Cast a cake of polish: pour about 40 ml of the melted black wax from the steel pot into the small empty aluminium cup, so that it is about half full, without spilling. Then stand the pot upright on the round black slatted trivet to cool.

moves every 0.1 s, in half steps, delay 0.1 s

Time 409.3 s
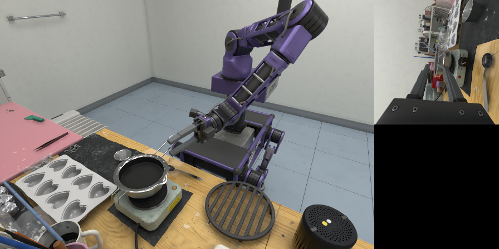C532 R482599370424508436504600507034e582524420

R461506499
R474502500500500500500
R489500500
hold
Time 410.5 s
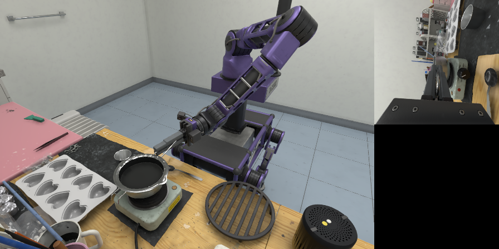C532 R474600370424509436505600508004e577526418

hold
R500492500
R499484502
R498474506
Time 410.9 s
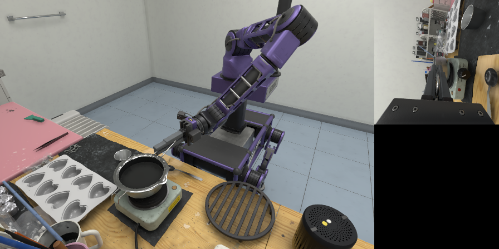C532 R474599370424510436505599509004e577525418

R496470509
R492474519496500500500
R489482528
R483492541496502500500
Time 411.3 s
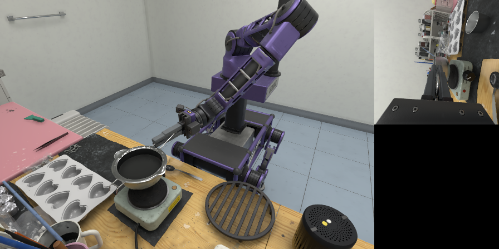C532 R473594374424510436506599508004e577520420

R481498553494500498500
R475500566495500496500
R472502573
R473502571494502498500
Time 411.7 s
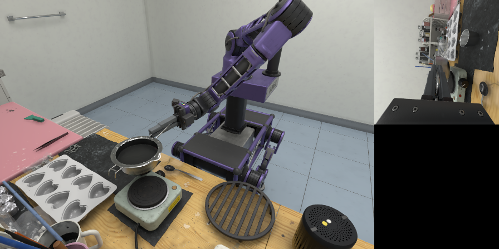C532 R469594386424510435508599506004e573519419

R474504563493502495500
R478506549493500495500
R482508534494500493500
R485510522494502493500
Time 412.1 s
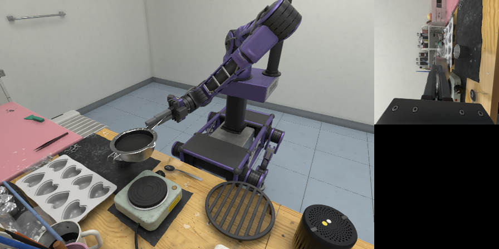C532 R464596398425511435512599504004e565521417

R488508513494502493500
R493510506492500493500
R493510506492500493500
R491510505492500493500
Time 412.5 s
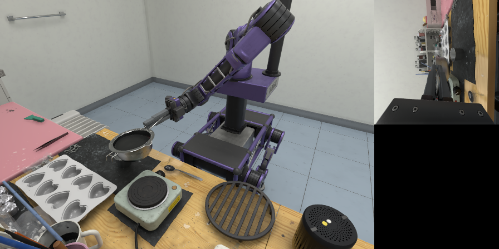C532 R462598401425514435519598500004e560521417

R492508503492500493500
R494508504493500495500
R497506503495500496500
R497502501
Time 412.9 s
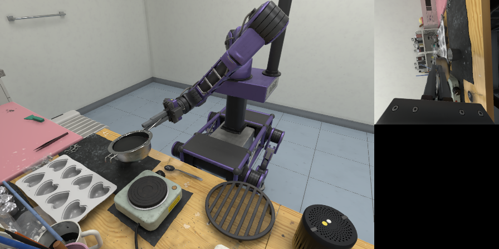C532 R460600402426516435524597497004e556522417

hold
R500498500
hold
hold
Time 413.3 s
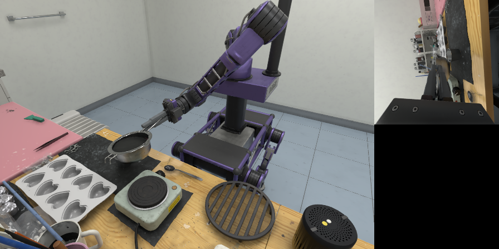C532 R460601402426516435525597496004e555522417

hold
hold
hold
hold
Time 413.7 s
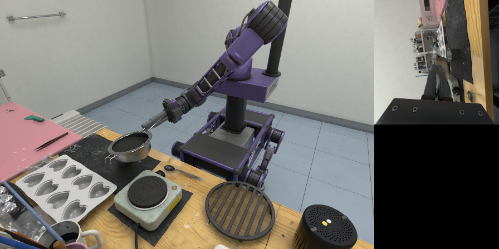C532 R460601402426516435525597496004e555522417

hold
hold
hold
hold
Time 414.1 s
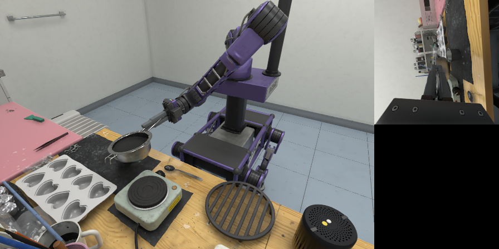C532 R460601402426516435525597496004e555522417

hold
hold
hold
R500498500496500498500
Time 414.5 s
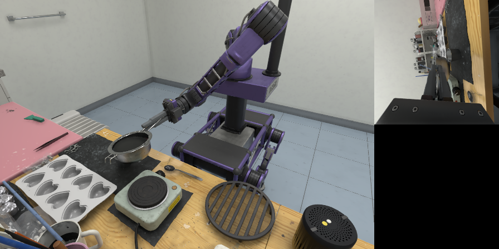C532 R460601402426516435525597496004e555522417

R500498500494500498500
R500500500493500495500
R501500498494500493500
R501500498492500493500
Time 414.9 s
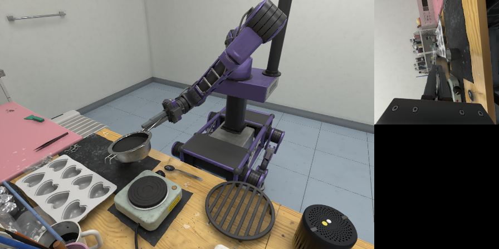C532 R460601402427518434528596494004e554521417

R501500498492500493500
R499500497493500495500
R500498500495500496500
R500498500
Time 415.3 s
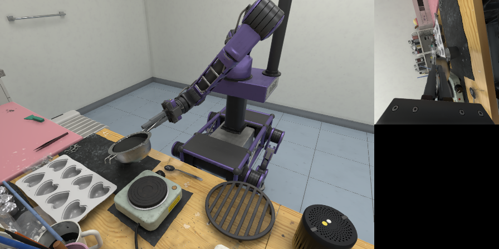C532 R460602401428519434533594491004e553519418

R500496500496500498500
R500498500494500498500
hold
R500498500496500498500
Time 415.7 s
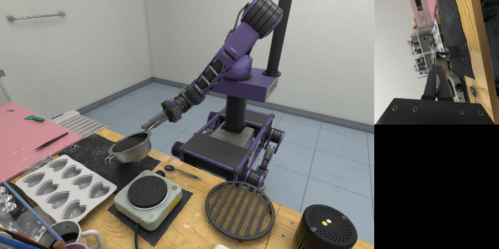C532 R460602402428520433536593489004e552518418

hold
hold
R499498502496500498500
hold
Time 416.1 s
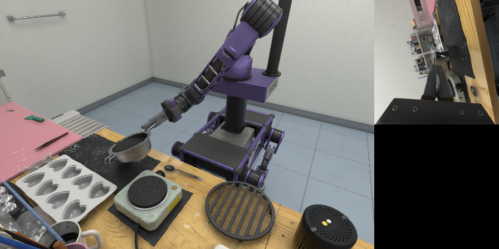C532 R460602401428521433537592489004e551518418

hold
hold
hold
hold
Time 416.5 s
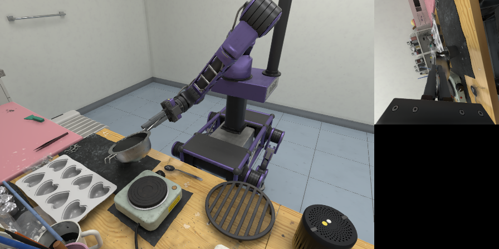C532 R460602402429521433538592489004e551518419

hold
R500498500498500504500
R501498498500500506500
R501498498501500507500
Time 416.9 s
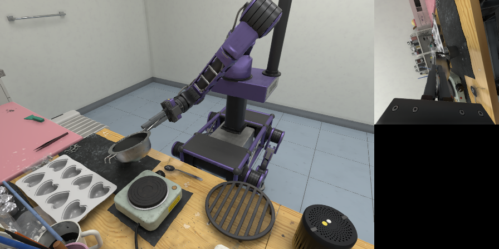C532 R460602402428520433536593489004e551518418

R503498499503500508500
R503498499503500510500
R503498499502500512500
R501496498503500510500
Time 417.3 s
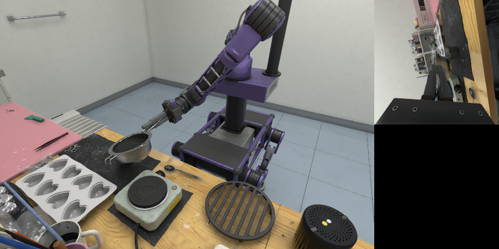C532 R460602401427518434531595492004e553520418

R503492499503500510500
R505486498503500510500
R509482495503500510500
R514478493501500507500
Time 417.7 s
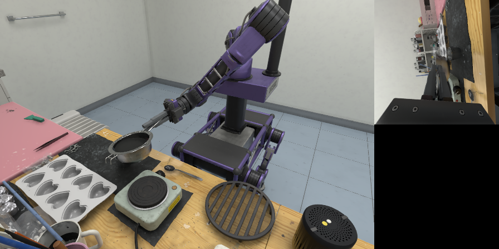C532 R461600401426516435524597496004e556521417

R519478491501498507500
R519478491501500507500
R517482490500500506500
R512488492
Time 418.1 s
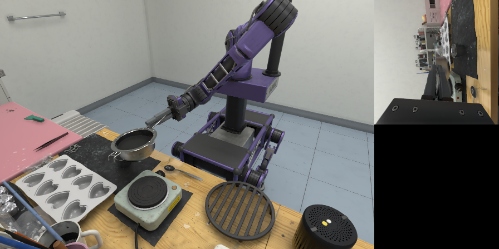C532 R465595399425514435519598499004e563517419

R506492496498500504500
R503494499
hold
hold
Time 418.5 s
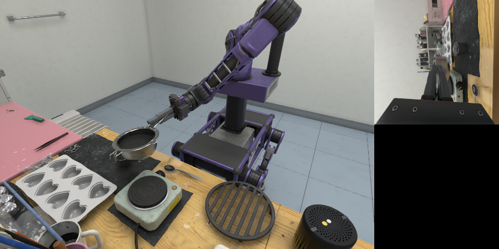C532 R466594398425514435518598500004e564517419

hold
hold
hold
hold
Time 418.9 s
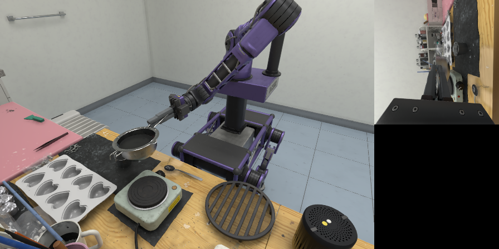C532 R466594398425514435518598500004e564517419

hold
hold
hold
hold
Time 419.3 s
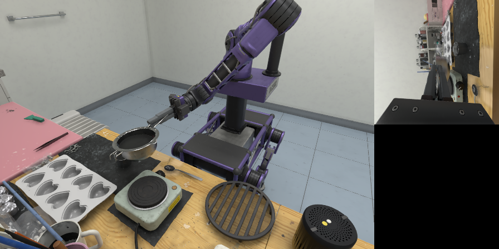C532 R466594398425514435518598500004e564517419

hold
hold
hold
R508498497499500502500
